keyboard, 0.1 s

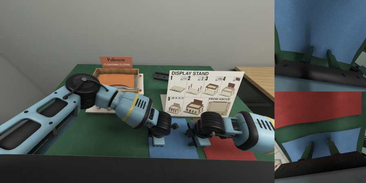R 290 555 147, 1 100 0, -1 0 -100, 44. L 94 556 149, -1 100 1, -1 1 -100, 44. Base. Camera 1371, 0 74 67, 100 0 0

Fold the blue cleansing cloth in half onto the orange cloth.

R> f1 L> r1
